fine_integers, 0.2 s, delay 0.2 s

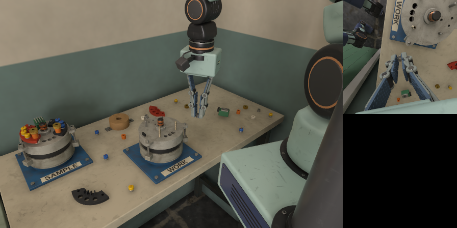R 378 90 145, 0 -1 -100, 65 76 -1, 10. Base. Camera -203 349 513, 82 -25 -52, -29 -96 0
37776,8959,14471,10831,29424,-198,999,0,0,0

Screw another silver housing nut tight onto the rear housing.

35850,15392,16539,-380,31410,-40,0,-12,0,-1
